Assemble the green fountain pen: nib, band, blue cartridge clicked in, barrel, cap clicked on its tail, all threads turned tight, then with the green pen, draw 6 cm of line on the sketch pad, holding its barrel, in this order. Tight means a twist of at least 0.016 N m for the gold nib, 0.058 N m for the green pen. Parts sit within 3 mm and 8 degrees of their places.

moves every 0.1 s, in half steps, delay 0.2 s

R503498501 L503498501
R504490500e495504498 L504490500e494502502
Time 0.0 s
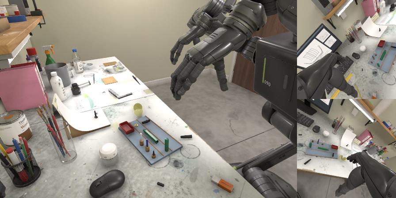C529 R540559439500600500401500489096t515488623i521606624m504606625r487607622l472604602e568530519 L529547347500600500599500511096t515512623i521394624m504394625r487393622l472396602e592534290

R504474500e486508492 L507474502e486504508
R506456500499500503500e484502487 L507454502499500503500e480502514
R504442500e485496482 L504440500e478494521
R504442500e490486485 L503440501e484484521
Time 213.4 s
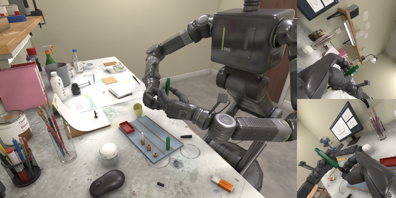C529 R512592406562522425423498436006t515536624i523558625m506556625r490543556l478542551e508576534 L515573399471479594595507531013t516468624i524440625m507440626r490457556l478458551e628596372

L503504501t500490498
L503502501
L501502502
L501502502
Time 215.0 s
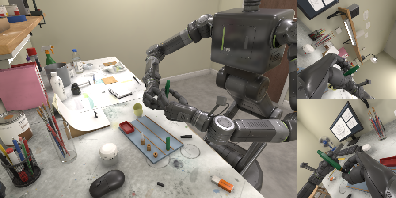C529 R512592406562522425423498436006t515535625i523558625m506556625r490543556l478542551e508576534 L515576399472479594595508530014t515469625i524439625m507440626r490457556l478458551e628597373

Lt500502500i500497500m500497500
Lt500505500i500494500m500494500r500501501l500501501
Lm500493500r500501502
Lt500504499r500502506l501502505
Lr500501504l500501503
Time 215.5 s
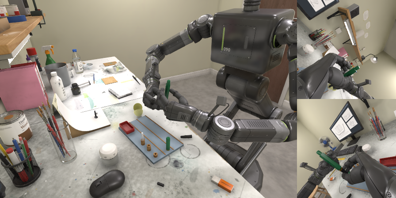C529 R512592406562522425423498436006t515535625i523557625m506556625r490543556l478542551e508576534 L515575399472479594595508530023t515473625i524434625m507435626r490457556l478458551e628597373

Lm500500499r500501507l501502506
hold
Lr500501505l501501504
Lr500500502
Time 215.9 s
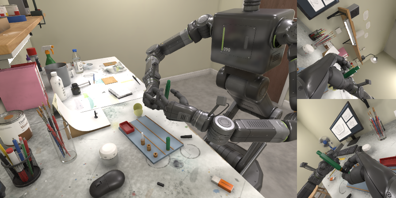C529 R512592406562522425423498436006t515535625i523557625m506556625r490543556l478542551e508576534 L515575399472479594595508530028t515475624i524432625m507431625r490459563l479461557e628597373

hold
hold
L503490501471498492500
L503480501444498483500
L504472499428496478500e511368389
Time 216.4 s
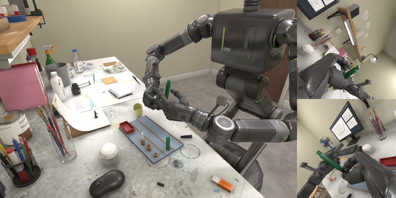C529 R512592406562522425423498436006t515535625i523557625m506556625r490543556l478542551e508576534 L515575399472479594595508530028t515475624i524432625m507432625r490459566l479461559e628597373

L504474500425496477500e502350399
L505476502425496477500
L504476505425496477500
L503476507424496475500
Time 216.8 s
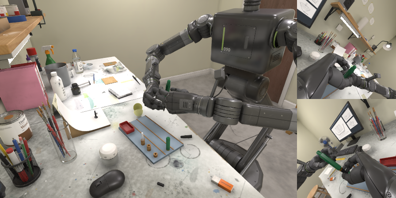C529 R512592405562522425423498436006t515535625i523557625m506556625r490543556l478542551e509576534 L515574400470521593596507529028t515475624i524432625m507432625r490459566l479461559e630577356

L501476508424496475500
L500478506424496475500
L499480509425496477500
L500480511425496477500
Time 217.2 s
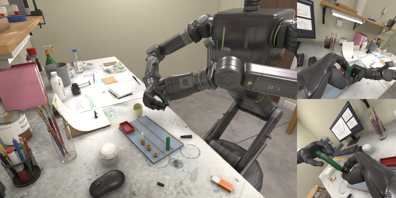C529 R512592406562522425423498436006t515535625i523557625m506556625r490543556l478542551e509576534 L516572400476566571596505528028t515475624i524432625m507432625r490459566l479461559e625551347

L498482511431490475500
L499486509455458472500e419430535
L500492506482422470500e416440544
L501496502503394473500e417454551
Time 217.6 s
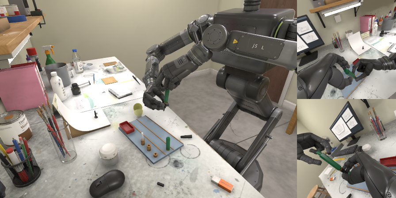C529 R512592406562522425423498436006t515535625i523557625m506556625r490543556l478542551e509576534 L516570400487594531596503529028t515475624i524432625m507432625r490459566l479461559e612536350

L501496502510386475500
L503498501510382477500
L503500503512382474500e421454575
L503500503512382474500e432426581
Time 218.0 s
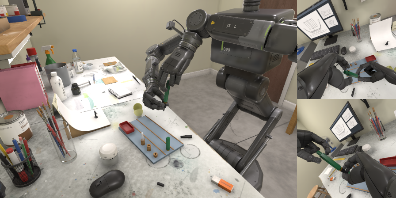C529 R512592406562522425423498436006t515535625i523557625m506556625r490543556l478542551e508576534 L515569400490597520562490578028t515475624i524432625m507432625r490459566l479461559e596527358

L503498503512384474500e445418587
L503498501510384475500e450432589
Rt501516494m499491495 L503496501510392477500e459446584
L500496500508426486500
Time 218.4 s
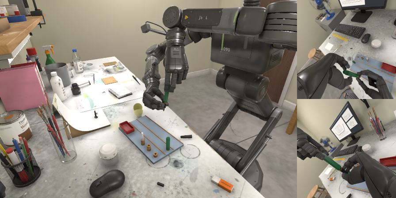C529 R512592406562522425423498436006t515535625i523557625m506556625r490543556l478542551e508576534 L515569400491598520488479597028t515475624i524432625m507432625r490459566l479461559e583515373

hold
L504500499502494499500
hold
hold
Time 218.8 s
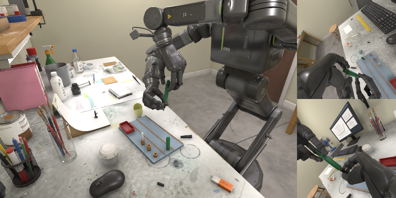C529 R512592406562522425423498436006t515535624i523558625m506556625r490543556l478542551e509576534 L515569400491598520440479577028t515475624i524432625m507432625r490459566l479461559e577509384

hold
hold
L504500500501500502500t500499500i500501500
L504500499501500504500t501495500i500503500m500502500r500500498l500499499
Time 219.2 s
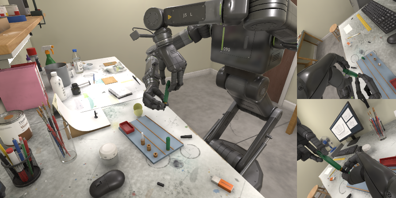C529 R512592406562522425423498436006t515535624i523558625m506556625r490543556l478542551e509576534 L515569400491598520440478577028t515475624i524432625m507432625r490459566l479461559e577509384

L504500499t500496500i500505500m500504500r499500500l500500501e507496495
Lt500496500i500505500l500500501e503494501
Lt500497500i500505500m500504500
Lt500497500i500505500m500504500r500500501
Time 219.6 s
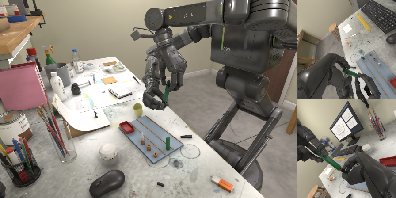C529 R512592406562522425423498436006t515535624i523558625m506556625r490543556l478542551e509576534 L515569400489597521440477577023t515472624i524435625m507433625r490459565l479461559e578509383

Lt500497500i500505500m500504500
Lt500497500i500505500m500504500
Lt500497501i500506500m500504501
L504498499t500501500i500500499m500504500
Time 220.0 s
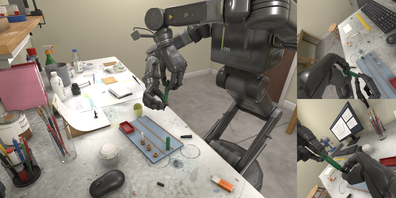C529 R512592406562522425423498436006t515535624i523558625m506556625r490543556l478542551e509576534 L515569400489597521440477577014t515469624i524441626m507438625r490459566l479461560e578508383

Li500499499m500505500
Lm500506500
Lm500503500
Lt500493499i499502500m499500499r500500499l500500499
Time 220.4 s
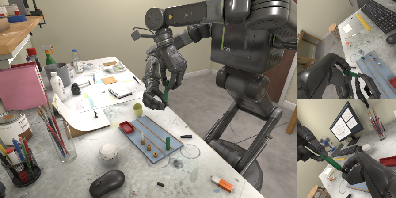C529 R512592406562522425423498436006t515535624i523558625m506556625r490543556l478542551e509576534 L515569400489597521440477577012t515469625i524442625m507443625r490459566l479461560e578508383

Lr500500497l500500497
Rt500516494i499493497m500492496 Lm500500499
Lt500496499i500503499m500503499r500500497
Lr500500497l501499498
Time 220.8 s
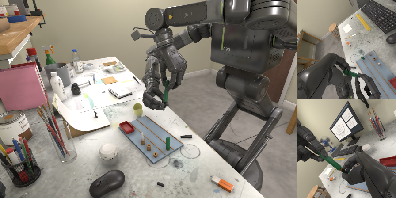C529 R512592406562522425423498436006t515535624i523558625m506556625r490543556l478542551e509576534 L515569400490597521440477577010t515468624i523442626m506444625r490459565l478461559e578508383

Lr500499498
Lr500499498l500499498
hold
hold
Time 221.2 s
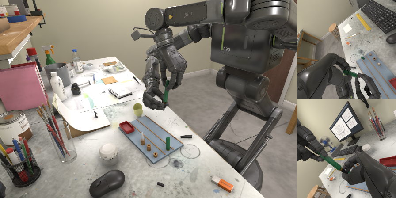C529 R512592406562522425423498436006t515535624i523557625m506556625r490543556l478542551e509576534 L515569400490597521440477577010t515468624i524442625m506444625r490459561l479460556e578508383

L502498499495544510500
L504498499493588520500
L506498498488618526500e561472441
L506498500486620526500t500495499i499503499
L504498500486620526500t500494499r500500499l501500499
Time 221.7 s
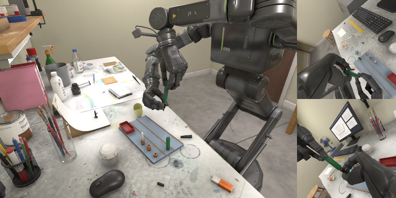C529 R511592406562522425423498436006t515535624i523557625m506556625r490543556l478542551e509576534 L515569400489597521463476590009t515468624i524442625m506444625r490459561l478460555e581506379

L503498501486620526500t500493498i499504499m500503499e577510426
L504498499486620526500r500499498
L504500499486620526500l500499499e584532428
L504498499488618526500
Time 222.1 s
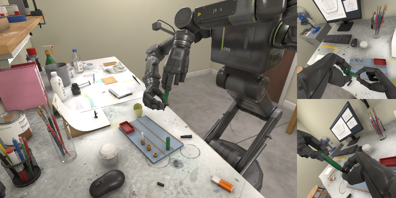C529 R512592406562522425423498436006t515535624i523557625m506556625r490543556l478542551e508576534 L515569400490597521542485590009t515468624i524442625m506445625r490459560l479460554e595505367

L503498497488614526500e572538447
L503498497490602523500
L501500497493586520500
L499500498494576517500
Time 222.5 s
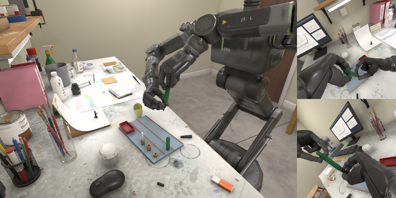C529 R512592406562522425423498436006t515535624i523557625m506556625r490543556l478542551e508576534 L516569400490597520594502534009t515468624i524442625m506445625r490458559l478459553e609511355

L499498498494574517500
L499498498492576518500e498592484
L502498499492576518500e484612491
L502500499490582519500t500495499e467610504
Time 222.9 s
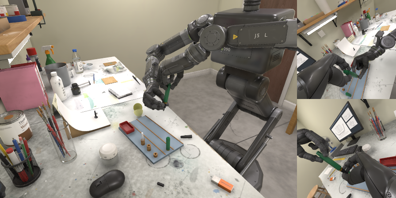C529 R512592406562522425423498436006t515535624i523557625m506556625r490543556l478542551e509576534 L516569400489597521597515481009t515467624i524442625m506445625r490458559l478459553e615520350

L502498499490590519500t500494499
L501500502489602521500t500496499m500502499
L501500502488610524500t500495499r500500501l501501501
L501498502486618526500t500494499e403506560
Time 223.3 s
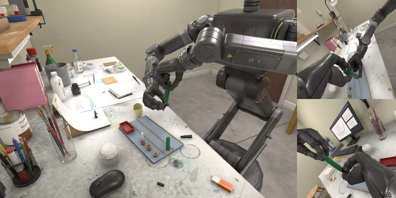C529 R512592405562522425423498436006t515535624i523557625m506556625r490543556l478542551e508576534 L516569399489597521572522434009t515468624i524442625m506445625r490458559l478459553e610538350

L501498502487622528500
L501498502488612526500t500493498r500500499l500500499
L501498502491572516500
L503498501494532507500t500495499i500503499
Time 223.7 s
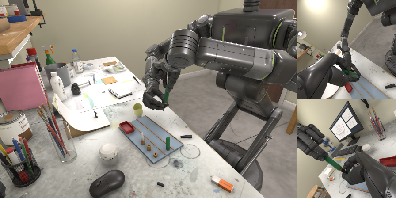C529 R512592406562522425423498436006t515535624i523557625m506556625r490543556l478542551e508576534 L515569399489597522504522403009t515468625i524442625m506445625r490458560l479460554e593542360

Lt500499500i500501500m500501500r500500501l500500501
Lt500501500i500499500m500499500
Lt500502500
Lt500502500i500498500m500498500
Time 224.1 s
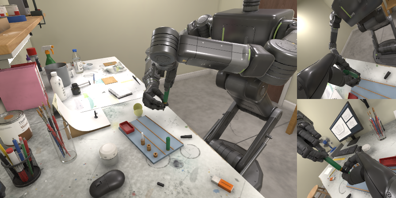C529 R512592406562522425423498436006t515535624i523557625m506556625r490543556l478542551e508576534 L515569400489597522471518406009t515468625i524442626m506444626r490458559l479460553e585540367

Lt500503500i500497500m500497500
Lt500506500i500493500m500491500r500500501l501500501
Li500493500m500490500r500501503l501501503
Lt500503500r500502503l500501504
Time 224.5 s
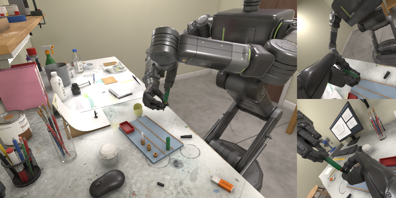C529 R512592406562522425423498436006t515535624i523557625m506556625r490543556l478542551e508576534 L515569400489597522471518406014t515470625i524440626m506442626r490458560l478460554e584540367

Lm500497500r500502503l500501503
Lt500499500r500501503
Ll500500502
L502498499499490498500
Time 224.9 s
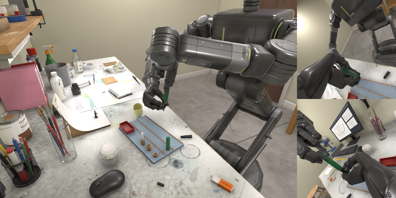C529 R512592406562522425423498436006t515535624i523557625m506556625r490543556l478542551e508576534 L515569400489597522471518406027t515475625i524433626m506433626r490460563l479461558e584540367

L502498499505452490500r500499501e542506463
L504498499508410482500
L507498497512386476500r500500501
L507498497514380475500e607506432
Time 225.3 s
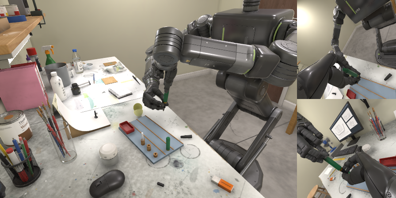C529 R511592406562522425423498436006t515535624i523557625m506556625r490543556l478542551e508576534 L515570400489597520489519402026t515474625i524433626m506433626r490460566l478461560e587540365

L504498500514380475500e597476444
L501496504515384477500e584426457
L502496506514400480500e562394477
L503496503511414483500
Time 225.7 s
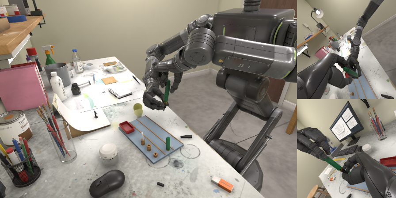C529 R512592405562522425423498436006t515535624i523557625m506556625r490543556l478542551e508576534 L516570399490598520564522426026t515474625i524433626m506433626r490460566l478461560e606540352

L504496500510424486500e519402506
L503498501508426486500
L503496501509428484500
L501498504509428484500e484424532
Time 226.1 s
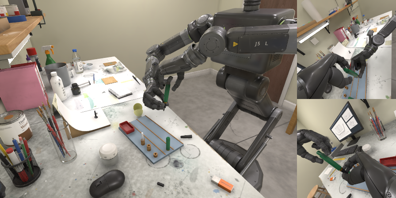C529 R512592406562522425423498436006t515535624i523557625m506556625r490543556l478542551e509576534 L516570399489597521595516473026t515474625i524433626m506433626r490460566l478461560e614522350

L501496504509424484500
L501496504508414482500
L501496502509404479500e448452550
L500498500512392476500
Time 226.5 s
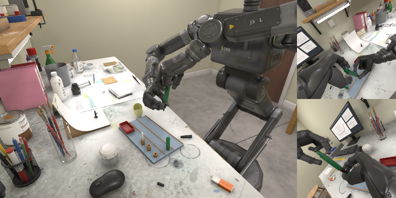C529 R512592406562522425423498436006t515535624i523557625m506556625r490543556l478542551e509576534 L516570400490597521598506521026t515474625i524433626m506433626r490460566l478461560e612507355

L501498502512384476500e425456573
L501496504514380474500
L501496504514378474500e420480582
L501498504514378474500
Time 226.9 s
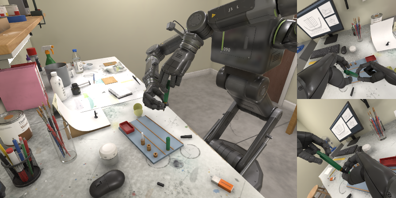C529 R512592406562522425423498436006t515535624i523557625m506556625r490543556l478542551e509576534 L516570400489597521560490579026t515474625i524433626m506433626r490460566l478461560e602498365

L501500502514378474500
L501500502515378471500e427528568
L503498503515382473500t500496500i500504500m500503500
Rt502516495 L503498503510420481500t500494500i500507500m500506500
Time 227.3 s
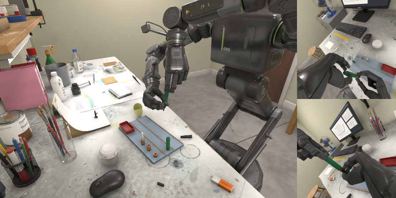C529 R512592406562522425423498436006t515535624i523557625m506556625r490543556l478542551e509576534 L515569400489597521483478596026t515474625i524433626m506433626r490460566l478461560e587497379

L503498501503462492500t500494500
L504498499t500494500i500507500m500506500
L504498500500500500500t500494500i500507500m500506500
Lt500495500i500507500m500506500
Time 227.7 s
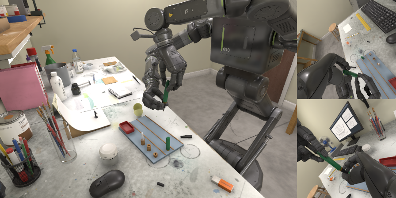C529 R512592406562522425423498436006t515535624i523557625m506556625r490543556l478542551e508576534 L515569400489597521440477577015t515468625i524439626m506438626r490460566l478461560e579502387

Lt500497499i499503499m500501499
Lt501492497i499503498m500502498r500500498l501500499
Lt501490497i499503498m500502498r500500497l501500497
Lt501491497
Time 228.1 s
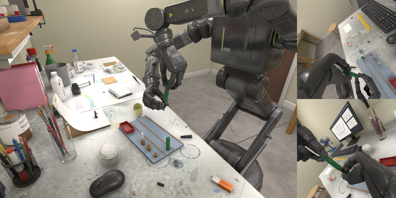C529 R512592406562522425423498436006t515535624i523557625m506556625r490543556l478542551e508576534 L515569400490597521440477577010t515467625i524443626m507441626r490460566l478461560e578502387

Lt501493498r500500497
Lm499504499r500500497l500500498
hold
Rt500517494m500492497 Lr500500497l500500498
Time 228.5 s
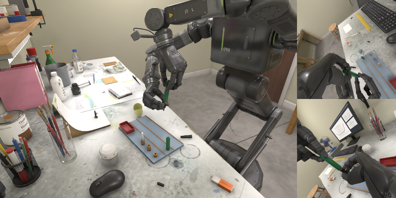C529 R512592406562522425423498436006t515535624i523557625m506556625r490543556l478542551e508576534 L515569400490597521440477577009t515466624i525442626m507441625r491460563l479461557e578502387

hold
Li499505498r499499498l500499498
hold
hold
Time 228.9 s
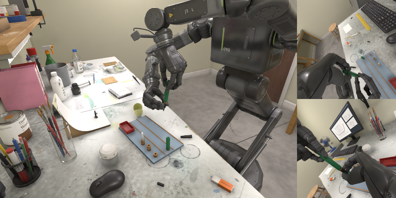C529 R512592406562522425423498436006t515536624i523557625m507556625r490543556l478542551e508576534 L515569400490597521440477577008t515466624i524443626m506442626r490460559l479460554e578502387

L503498497r500498499l500499499
hold
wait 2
L504498499495544510500
L504498499491588521500e544466464
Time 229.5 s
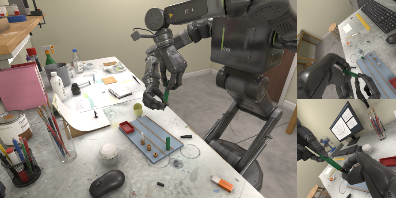C529 R512592406562522425423498436006t515536624i523557625m507556625r490543556l478542551e508576534 L515569400490597521440477577008t515466625i525443625m506442626r490458558l478459553e579502387

L506498500488618526500
L506496500486620526500
L504498500486620526500e569488433
L502498499486620526500
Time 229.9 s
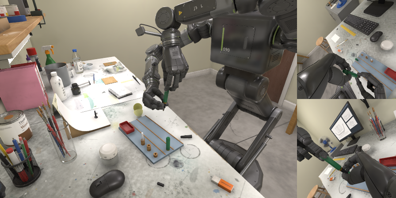C529 R512592406562522425423498436006t515536624i523557625m507556625r490543556l478542551e508576534 L515570400489597521482477596008t515466625i525443625m506442626r490458558l478459553e585497381

L504498499486620526500e578516424
L504500499488620526500
L506500498488620526500t499493498i499503499e579544425
L503498497488616526500e567542440
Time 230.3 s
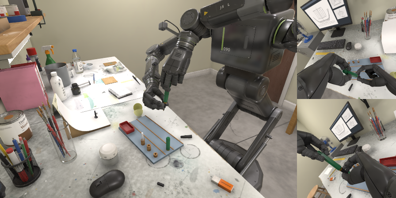C529 R512592406562522425423498436006t515535624i523557625m507556625r490543556l478542551e509576534 L516569400490597521559489580008t516466625i525443625m506442626r490458558l478459553e599497368

L503498497490600523500e550536458
L501498497493584520500
L499500498494574517500
L499498498494572517500e511596462
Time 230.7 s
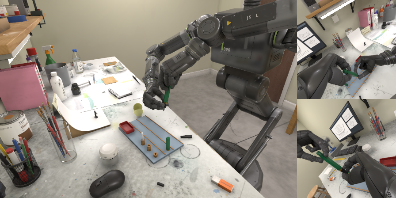C529 R512592406562522425423498436006t515535624i523557625m507556625r490543556l478542551e508576534 L516569400490597520598506518008t515466624i524443625m506442626r490458558l478459553e612504357

Rt501517494i499493498m499491495 L499498498492574518500e502622467
L501500497492576518500e490636478
L502498499492582518500e473630497
L502500499490592519500e451618516
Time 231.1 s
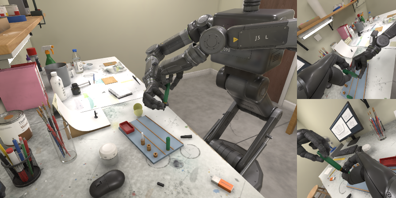C529 R512592406562522425423498436006t515536624i523558625m507556625r490543556l478542551e508576534 L516570400490597521594516471008t515465624i524443625m506442626r490458558l478459553e615520350

L503500501488604524500
L500500500488614526500
L499496503486620526500
L500498504486622526500e392482575
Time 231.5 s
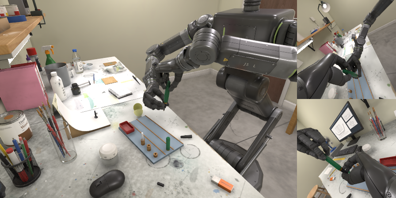C529 R512592406562522425423498436006t515535624i523557625m507555625r490543556l478542551e508576534 L516570399490597521560523423008t515465624i524443625m506442626r490458558l478459553e607542352

L501496504486612526500
L503496503491576516500
Lt499495499i499502500m500502499
L502498499t500499500i500501500m500501500
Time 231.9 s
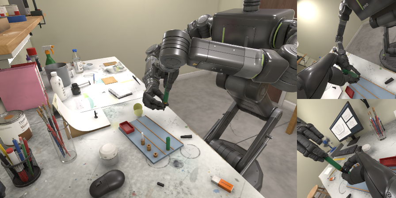C529 R512592406562522425423498436006t515535624i523557625m507555625r490543556l478542551e508576534 L515570399489597522486520403008t515465624i524443625m506442626r490458558l478459553e589542364

Lt500501500i500499500m500499500
L502498499498500501500t500502500m500499500
Lt500502500i500498500m500498500
Lt500503500i500497500m500497500
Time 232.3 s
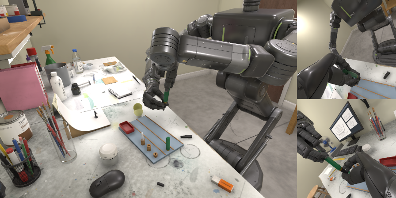C529 R512592406562522425423498436006t515535624i523557625m507555625r490543556l478542551e508576534 L515570400490597522471518406009t515466625i525442626m506441626r490458558l478459553e584540367

Lt500506500i500492500m500493500r500501502l500501501
Li500490499m500491499r500500503l501502503
Li499493500m501494500r500500504l500501503
Li499498500m501498500r500500504
